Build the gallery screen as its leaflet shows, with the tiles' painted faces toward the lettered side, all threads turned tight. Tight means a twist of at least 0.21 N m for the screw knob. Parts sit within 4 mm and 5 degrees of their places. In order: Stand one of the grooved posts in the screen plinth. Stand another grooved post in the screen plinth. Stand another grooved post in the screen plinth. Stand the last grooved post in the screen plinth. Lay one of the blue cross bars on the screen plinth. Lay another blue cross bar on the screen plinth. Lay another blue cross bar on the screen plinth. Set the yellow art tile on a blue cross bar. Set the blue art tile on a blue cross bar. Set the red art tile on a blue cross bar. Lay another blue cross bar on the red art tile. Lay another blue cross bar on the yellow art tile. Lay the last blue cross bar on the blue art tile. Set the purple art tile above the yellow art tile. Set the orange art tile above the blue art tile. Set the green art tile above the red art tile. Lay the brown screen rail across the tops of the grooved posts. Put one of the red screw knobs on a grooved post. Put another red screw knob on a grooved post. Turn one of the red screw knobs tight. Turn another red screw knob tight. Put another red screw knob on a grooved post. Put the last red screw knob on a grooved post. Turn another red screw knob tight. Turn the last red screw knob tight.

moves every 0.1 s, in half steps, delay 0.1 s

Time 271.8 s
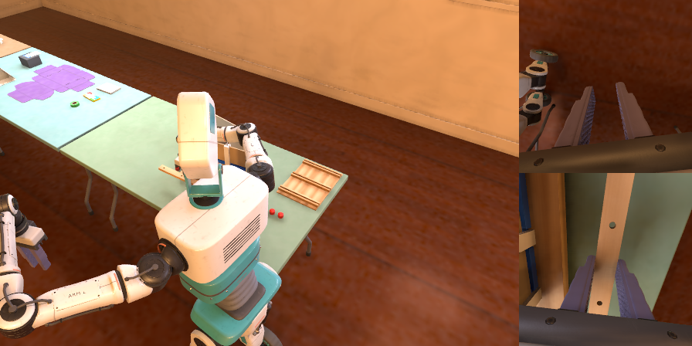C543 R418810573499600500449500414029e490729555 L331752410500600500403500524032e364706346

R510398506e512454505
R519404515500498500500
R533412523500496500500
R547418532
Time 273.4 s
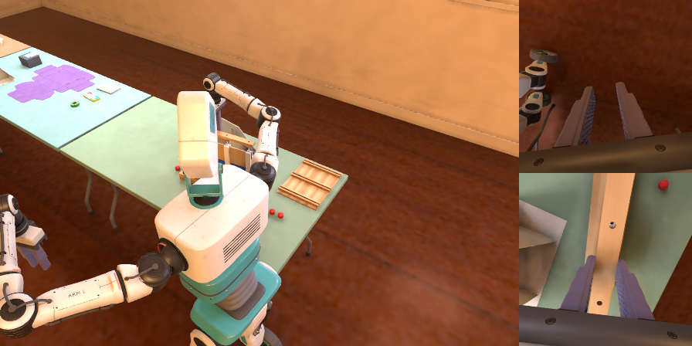C543 R451759597499600500457500410029e512710555 L331752410500600500403500524032e364706346

hold
hold
hold
R500506498500498500500
R500514498
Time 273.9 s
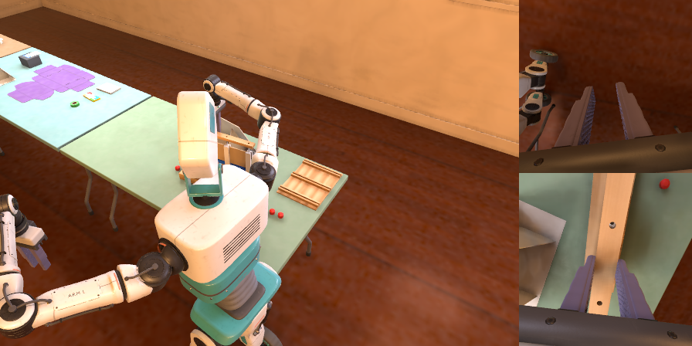C543 R451759597499600500457500410029e512710556 L331752410500600500403500524032e364706346

R500518498
R500516500498500500500
R500512500
R500510500
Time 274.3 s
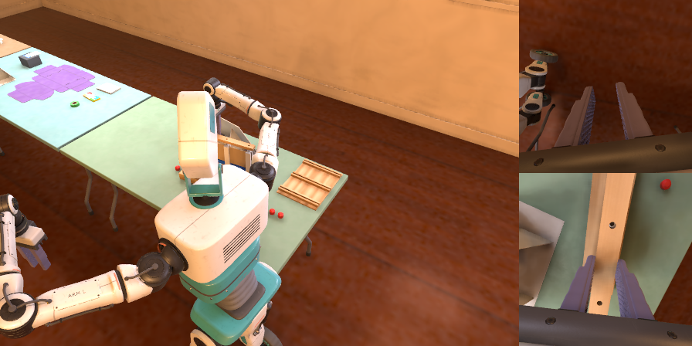C543 R451763596499600500458499409029e513711556 L331752410500600500403500525032e364706346

hold
hold
hold
R500508500
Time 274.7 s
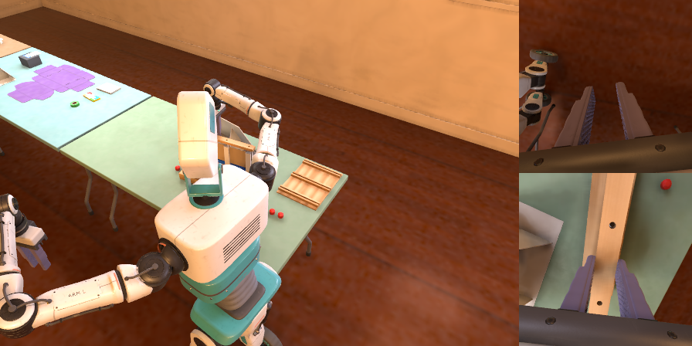C543 R451764596499600500458499409029e513712556 L331752410500600500403500525032e364706346

R500518500
R500520500
R498518500
hold
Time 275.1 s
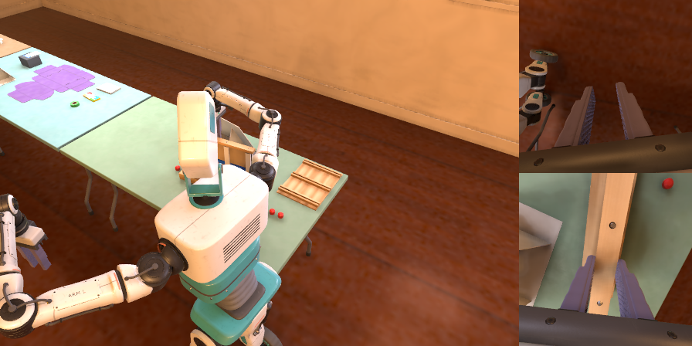C543 R451768596499600499458499409029e513713556 L331752410500600500403500525032e364706346

R500504500
hold
hold
R500500500500500500517 L500500500500500500521
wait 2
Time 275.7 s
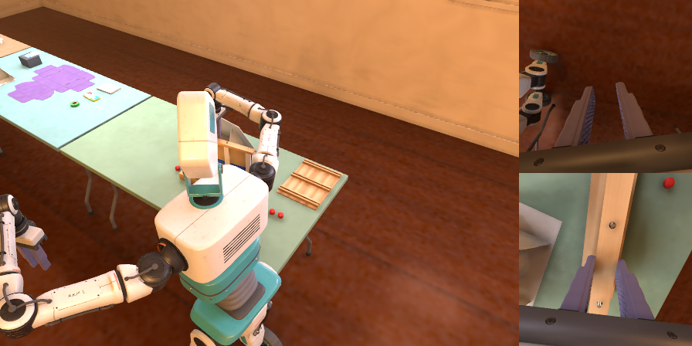C543 R451769596499600500458499409029e513714556 L331752410500600500403500524032e364706346

hold
hold
hold
R500496500
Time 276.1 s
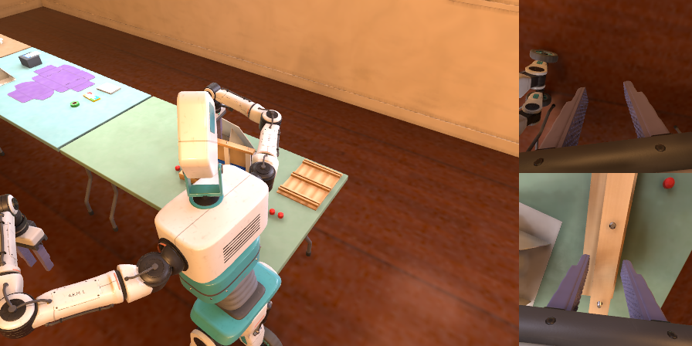C543 R451769596499600500458499409046e513714556 L331752410500600500403500525053e364706346

R500486500
R500472496
R501458488e500480498
R501450474
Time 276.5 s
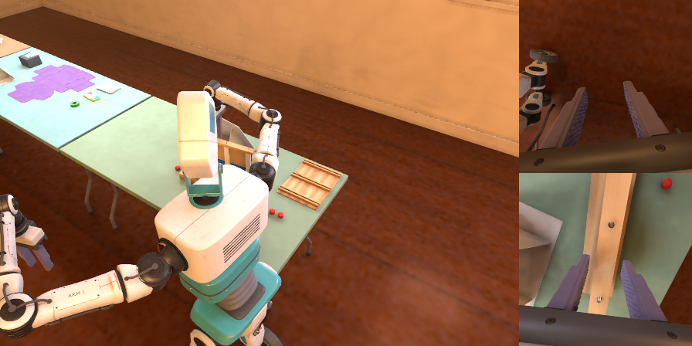C543 R451763595499600500458499409046e513711555 L331752410500600500403500524053e364706346

R504452456
R507464438
R507476422
R505480418
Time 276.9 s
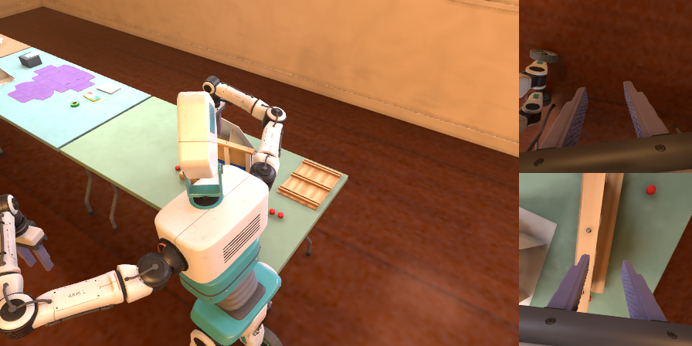C543 R452755585499600500458500409046e517710555 L331752410500600500403500524053e364706346

R505484424498500498500
R504488442
R504494462
R503498480
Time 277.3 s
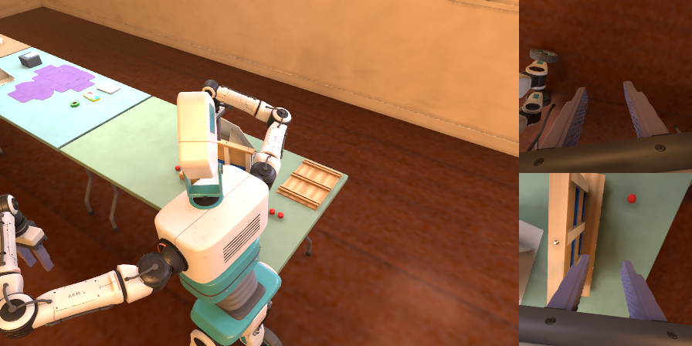C543 R453752570500600501458500409046e522710554 L331752410500600500403500524053e364706346

R500498492
hold
hold
hold
B500500505
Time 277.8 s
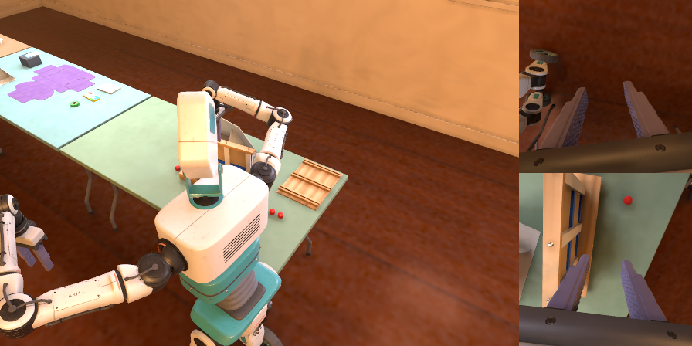C543 R453751568500600500458500409046e522710554 L331752410500600500403500525053e364706346

B500500519
L500500498 B500500536
R496500498 B500500550
B500500557
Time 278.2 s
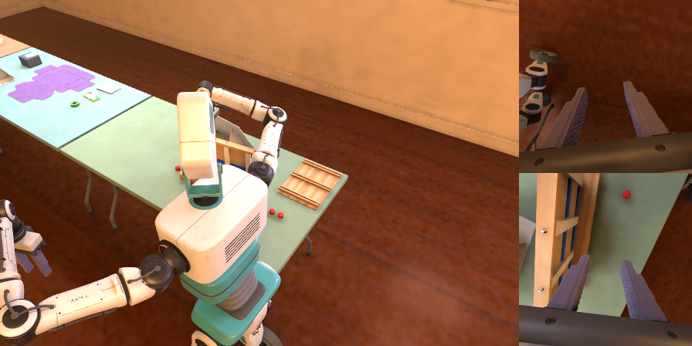C543 R445752567500600500463500407046e515710556 L332752402500600500402500519053e368706340

L500500498 B500500555
B500500545
B500500528
R501500502 L499500502 B501500510
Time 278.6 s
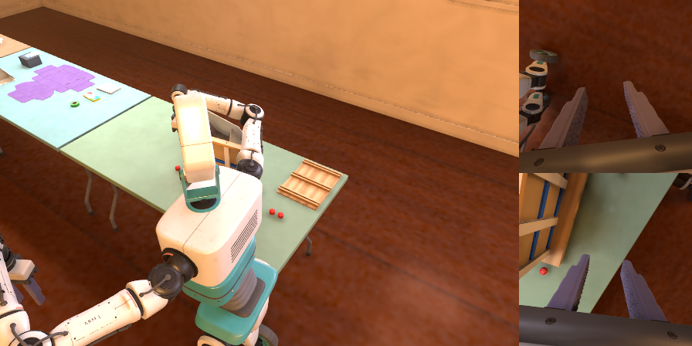C543 R422752559500600500478500402046e492710560 L337752378500600500400500503053e383706323

R503500503 L498500506 B507500500
L499500504 B518500498
B531500499
B542500500
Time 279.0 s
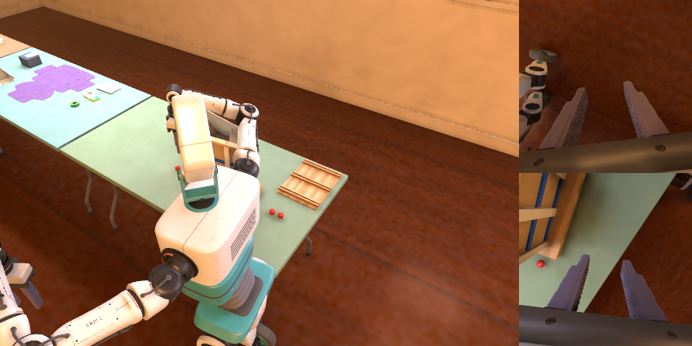C543 R416751561500600500480500402046e484710564 L334751378500600500400500501053e378706325

B550500500
B556500500
B561500500
B564500500
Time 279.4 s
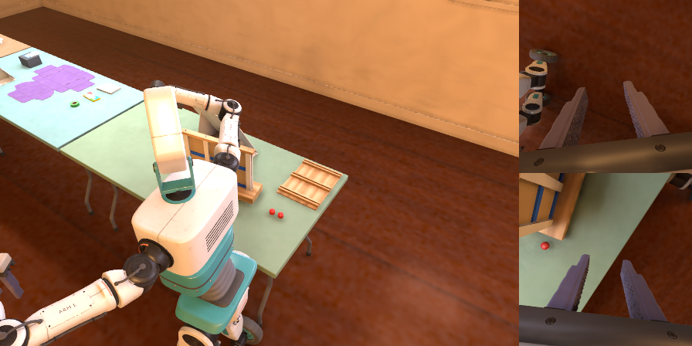C543 R398751569500600500480500402046e468710571 L316752386500600500400500501053e362706332

B564500500
B562500500
B558500500
B552500500
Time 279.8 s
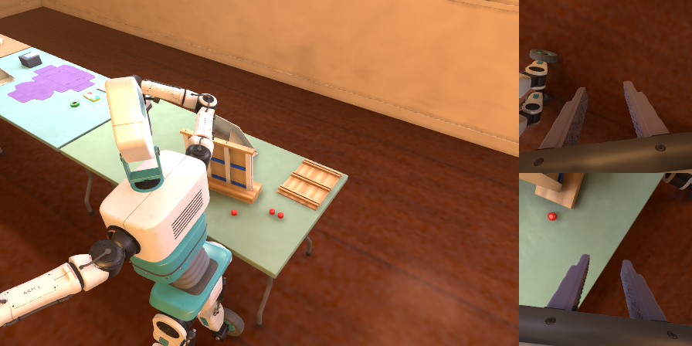C543 R372752581500600500480500402046e442710582 L289752398500600500400500501053e336706343

B544500500
B534500500
B523500500
B512500500
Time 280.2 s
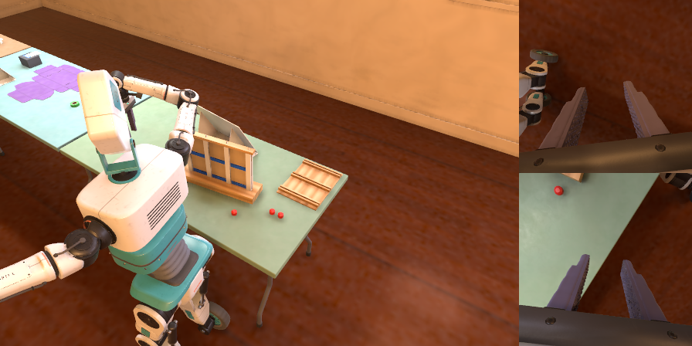C543 R352752589500600500480500402046e422710591 L270752407500600500400500501053e316706353

B503500497
B500500491
B499500481
B500500471
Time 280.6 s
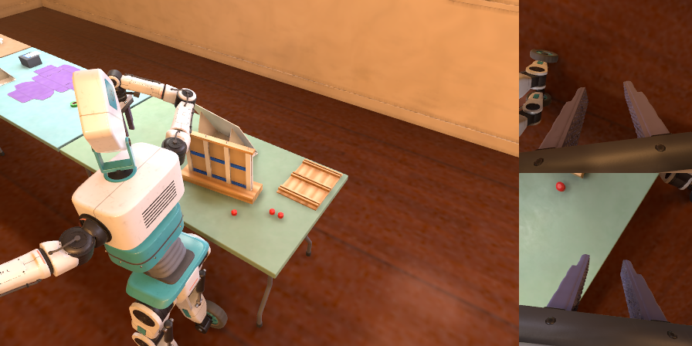C543 R352751591500600500479500402046e423710592 L268752409500600500400500502053e314706354

R501502502 L499500504 B501500462
B501500454
L500500502 B500500446
R502500500 B500500439
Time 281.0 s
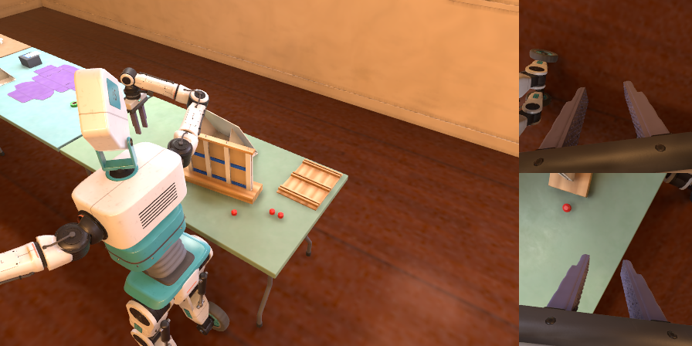C543 R368752596500600500468500405046e438710589 L264752425500600500401500514053e303706365

B500500433
L500500502 B500500428
B500500424
R502500500 B500500422
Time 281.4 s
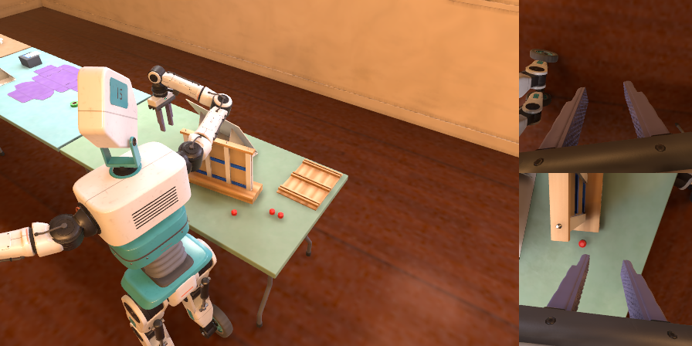C543 R402752601500600500447500415046e473710576 L261752460500600500407500536053e283706396

B500500421
B500500422
B500500423
B500500426
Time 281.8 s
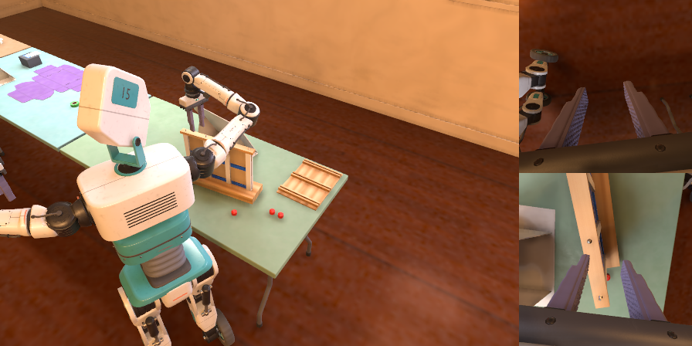C543 R434752599500600500430500428046e494710562 L265752491500600500417500555053e275706420

B500500429
B500500434
B500500441
B500500448
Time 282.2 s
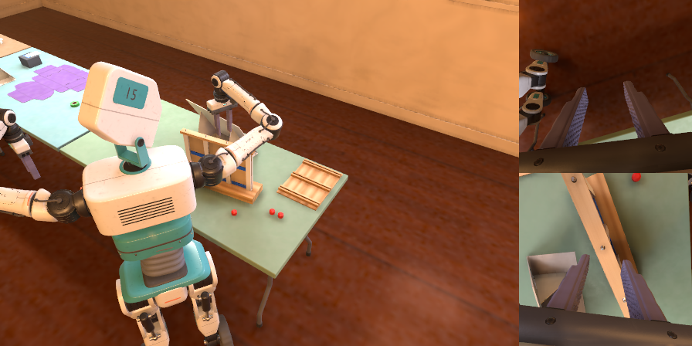C543 R465752590500600500416500446046e515710541 L277752521500600500431500572053e270706450

R498500501 L499500498 B500500456
B500500464
R497500500 B500500474
L499500498 B500500483
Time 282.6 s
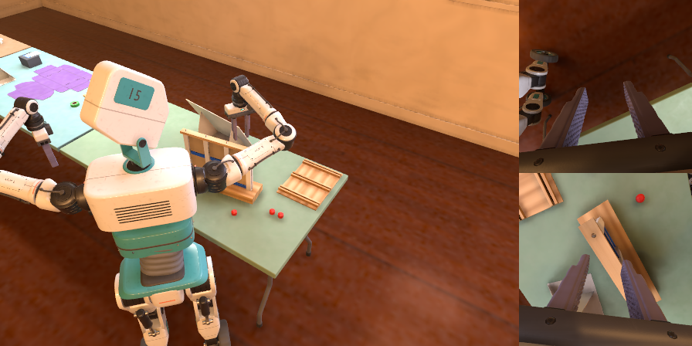C543 R484752580500600500409500459046e527710523 L288752540500600500442500582053e271706471

R496498501 L498500497
R498498501 B502500494
B505500486
R501502502 B509500474
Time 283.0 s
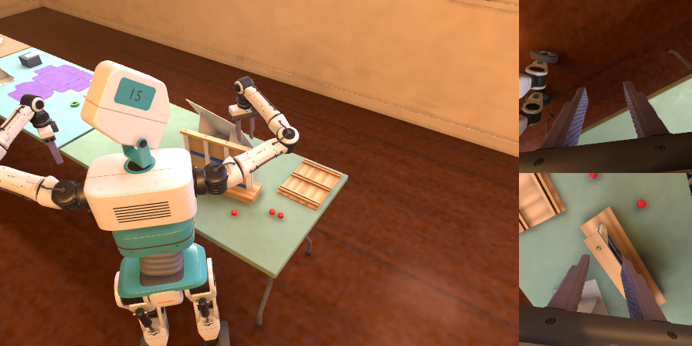C543 R487751578500600500408500462046e529710520 L290752543500600500445500583053e271706476

R503502500 L504500505 B512500462
B515499452
B518499444
L501500501 B520499437
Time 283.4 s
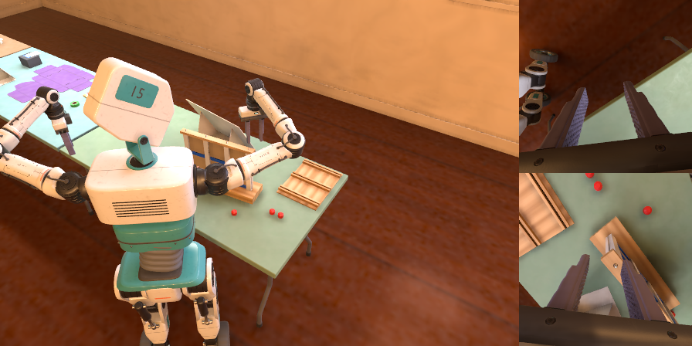C543 R499751574500600500404500471046e534710512 L300752560500600500454500589053e274706493

R501502501 B522499431
B524498427
R503500500 B525498424
L502500501 B524498423
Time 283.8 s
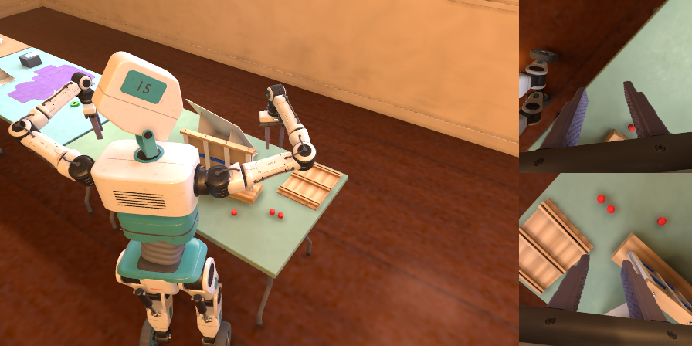C543 R524752560500600500400500495046e544710489 L327752594500600500476500597053e288706540

R501500498 B524498424
B523499427
B522499431
B520499437
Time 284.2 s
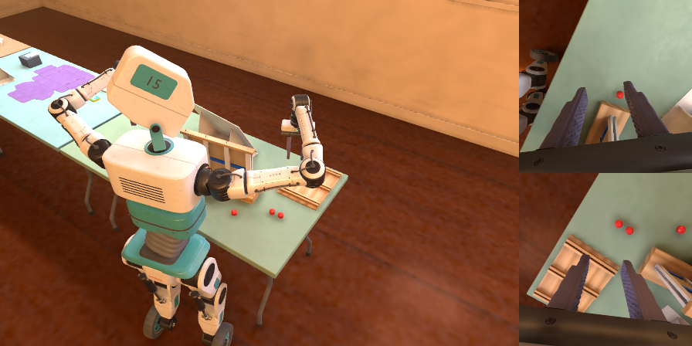C543 R545752540500600500402500518046e548710467 L361752619500600500499500600053e310706575

B518499445
R498500500 B515499454
R498500502 L496500499 B512499463
B508500474
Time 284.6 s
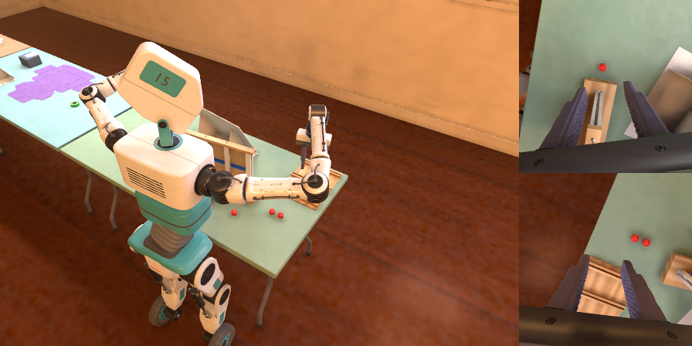C543 R555752526500600500405500532046e548710456 L385752631500600500514500599053e325706592

B504500485
R498498502 L496500500
hold
hold
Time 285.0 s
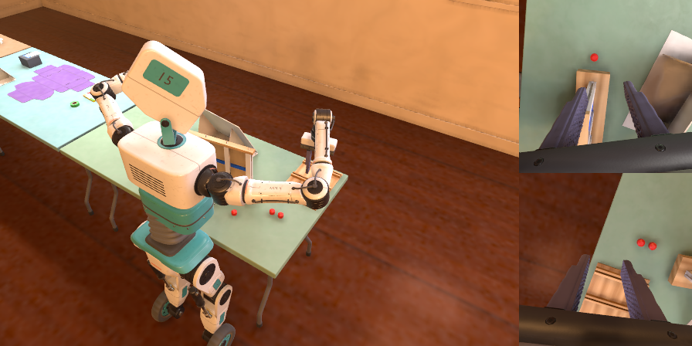C543 R558752521500600500407500537046e547710451 L393752634500600500519500598053e331706598

hold
hold
E504500
E520502
E546504
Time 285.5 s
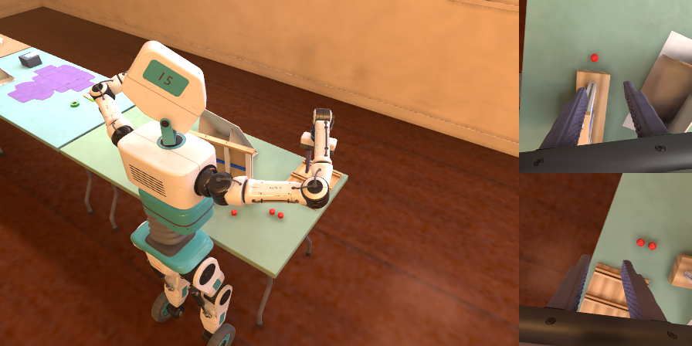C543 R558752521500600500407500537046e547710451 L393752634500600500519500598053e331706598

E577507
E607510
E631513
E648514
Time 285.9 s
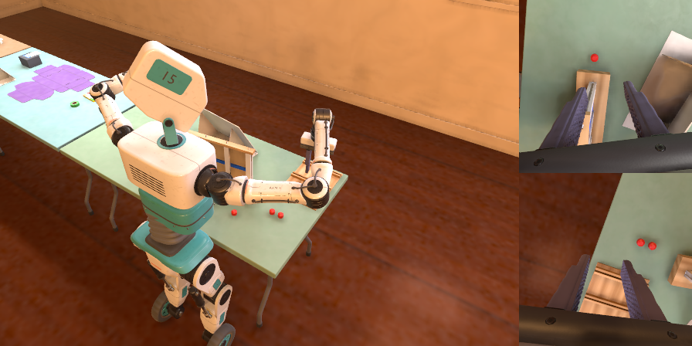C543 R558752521500600500407500537046e547710451 L393752634500600500519500598053e331706598

E656515
E655514
E645513
E627512
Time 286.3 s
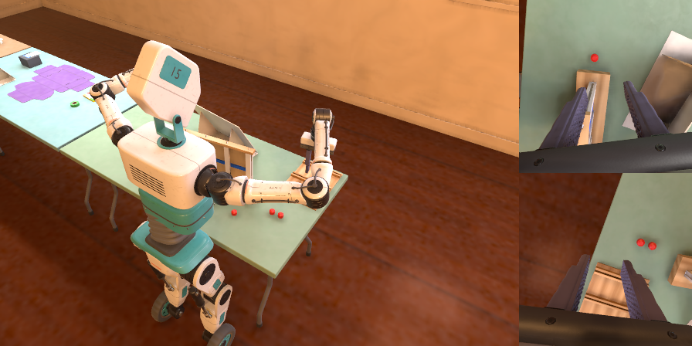C543 R558752521500600500407500537046e547710451 L393752634500600500519500598053e331706598

E602510
E570507
hold
hold
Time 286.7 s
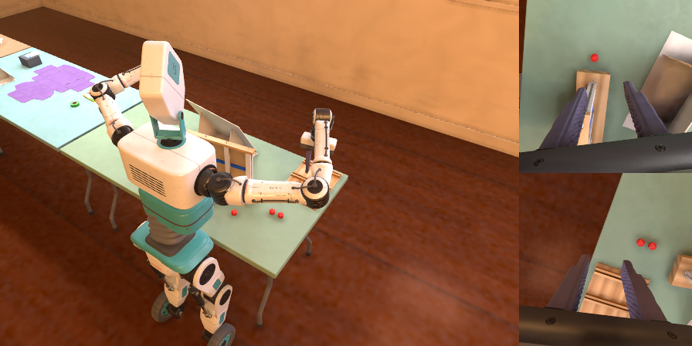C543 R558752521500600500407500537046e547710451 L393752634500600500519500598053e331706598

hold
hold
hold
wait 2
L500502504498490498500
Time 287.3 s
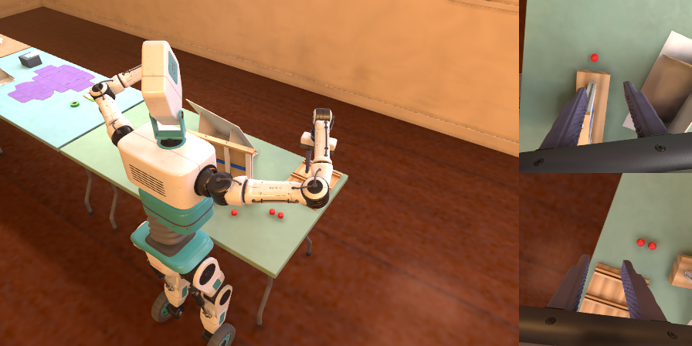C543 R558752521500600500407500537046e547710451 L393752634500600500519500598053e331706598

L502506508498478494500
L502512516496460488500
L502516522492444484500
L499522528490434484500
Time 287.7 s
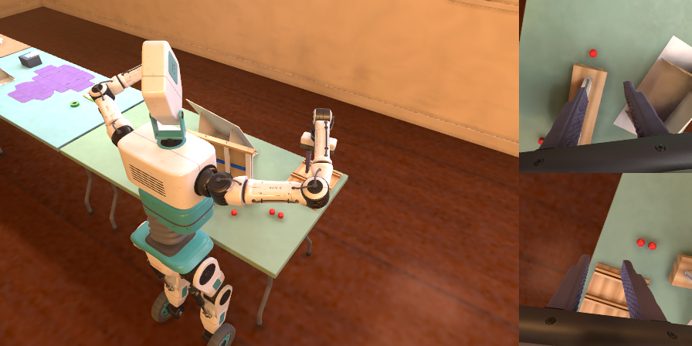C543 R558752521500600500407500537046e547710451 L393753636505600498502501600053e330707597

L499528528490430484500
L497538528490428488500
L495548528490430492500
L493566524490430498500e488510492
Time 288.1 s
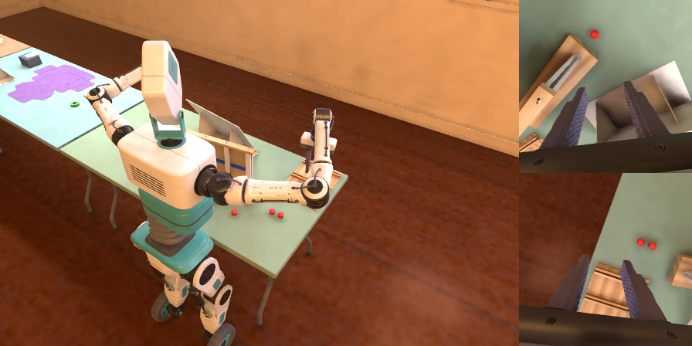C543 R558752521500600500407500537046e547710451 L393760642518598497452511587053e327711596

L492584516492430502500
L492598504494436508500
L492610492494444512500
L492614480496454512500
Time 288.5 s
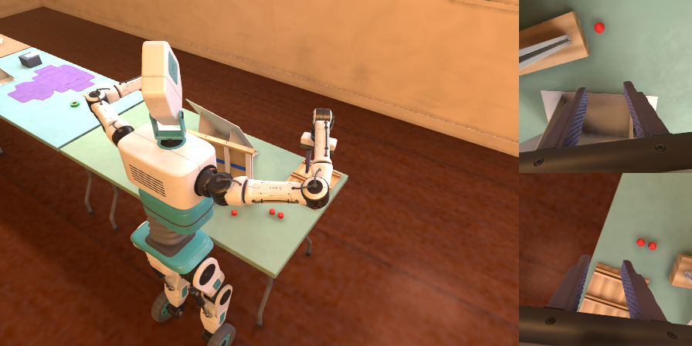C543 R558752521500600500407500537046e547710451 L391778646517599500415515551053e325715595

L495612468498464514500
L495608456498470514500
L497604448498476512500e508516508
L499596442500480510500e508512506
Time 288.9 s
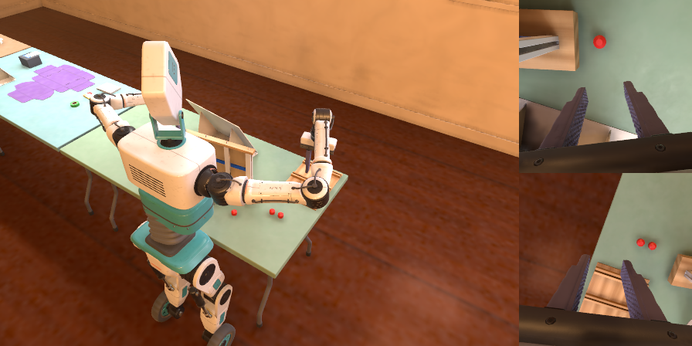C543 R558752521500600500407500537046e547710451 L390806638505600501402505521053e327720596

L501586440500484506500e510514506
L501562452498490504500
L501538470498494502500
L502516486
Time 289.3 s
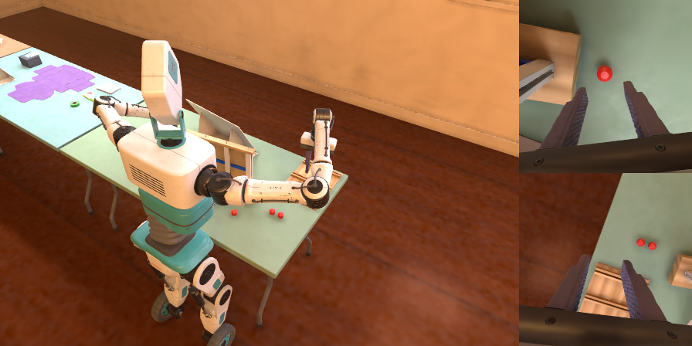C543 R558752521500600500407500537046e547710451 L390822626500600500401500510053e328723598

L500504494
hold
hold
L500518502
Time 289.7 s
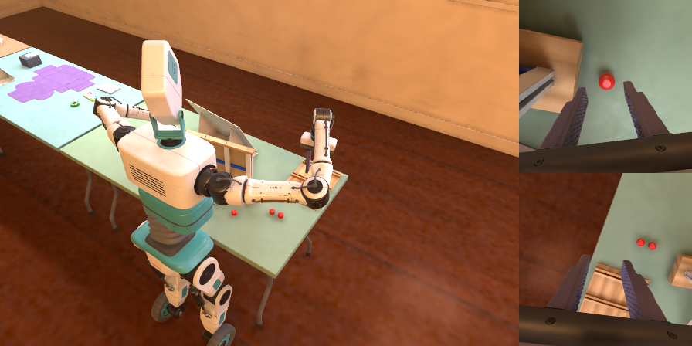C543 R558752521500600500407500537046e547710451 L390823625500600500400500510053e328723598

L498536502
L498552500
L498558500
L498550500
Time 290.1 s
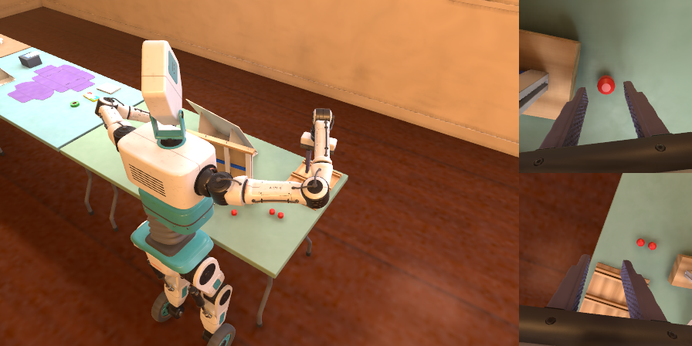C543 R558752521500600500407500537046e547710451 L390830625500600500400500510053e331725599

L498534502
L500516500500498500500
hold
hold
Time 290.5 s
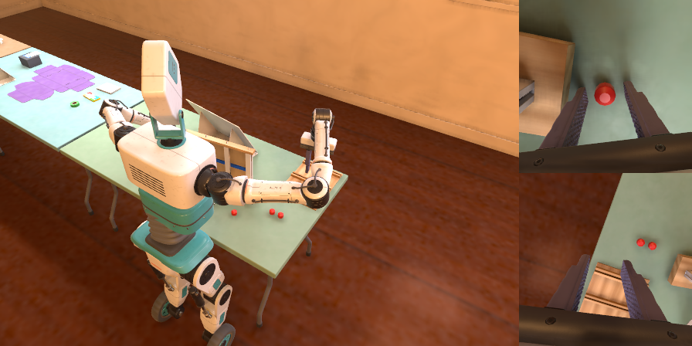C543 R558752521500600500407500537046e547710451 L390838625500600500400500509053e333728600

hold
L500500500500500500460
L500500500500500500460
L500500500500500500460
hold
L500500500500500500460
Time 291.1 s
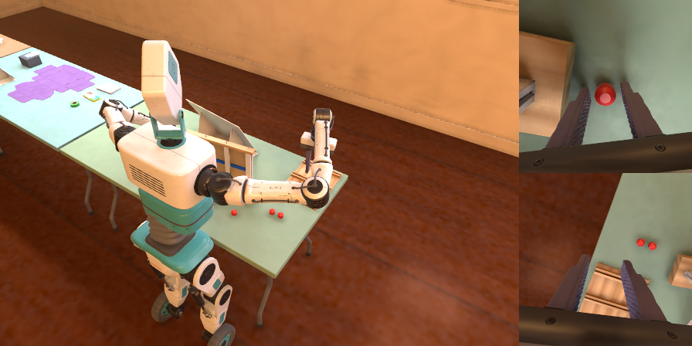C543 R558752521500600500407500537046e547710451 L390838625500600500400500509034e333728600

L500500500500500500472
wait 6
L500488500
L500472504
L500450520504494500500
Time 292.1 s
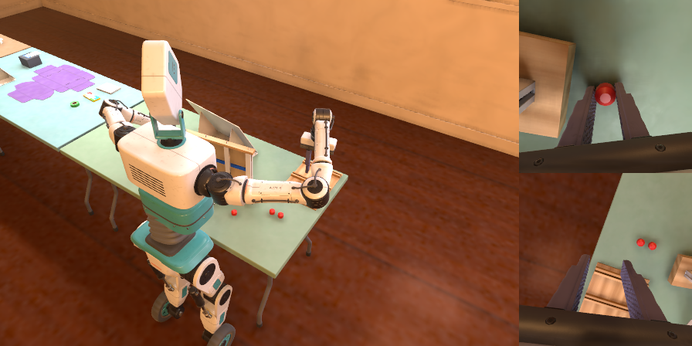C543 R558752521500600500407500537046e547710451 L390837625500600500400500509028e332727600

L499434540508486500500e486476494
L498426568510478498500e490474496
L496424590514470498500e498480500
L494422598516464496500e500480502
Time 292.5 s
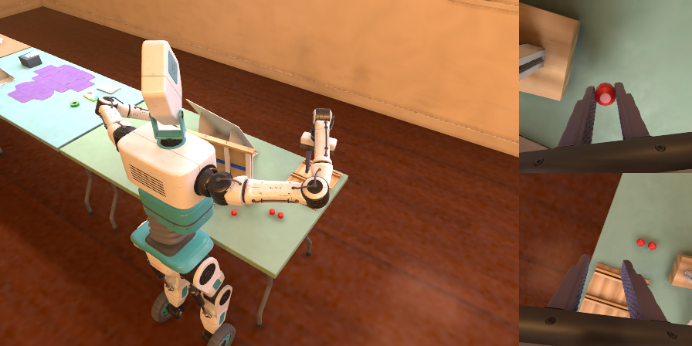C543 R558752521500600500407500537046e547710451 L389822637501600506400501496028e330722599

L494418598516462494500
L494412592516462492500
L496406586514462492500
L496400578514462490500
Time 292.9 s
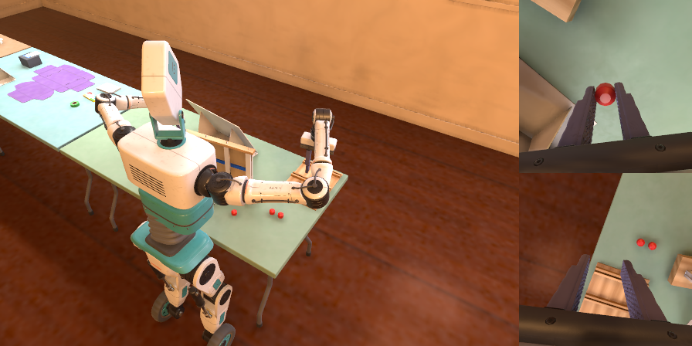C543 R558752521500600500407500537046e547710451 L388806655502599517404507471028e330719599

L498394570512462486500
L503390560510464484500
L511386550508464482500e512468504
L521384536506466480500
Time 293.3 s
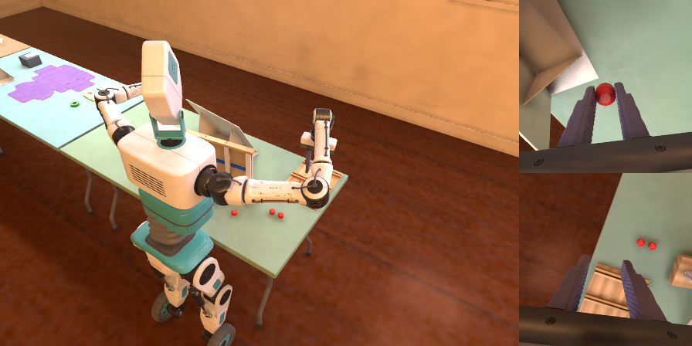C543 R558752521500600500407500537046e547710451 L388782671506596526418519446028e332715600

L530382523504470480500
L540386505500474480500
L550390491498478480500
L561396473496482482500e524464505
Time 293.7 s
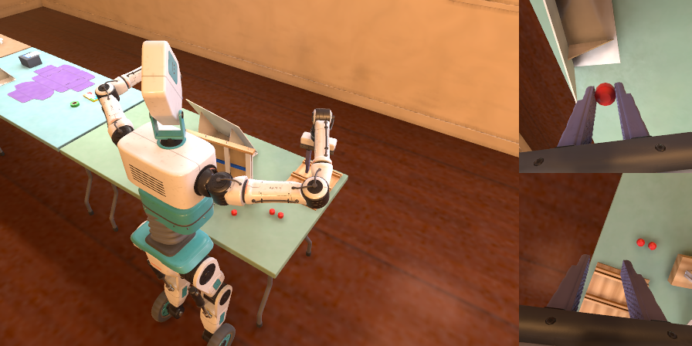C543 R558752521500600500407500537046e547710451 L396753676515594531439533428028e337706601

L567404459494488484500e528458505
L573414446490494488500e532460503
L575426434488496492500
L576438422488498496500
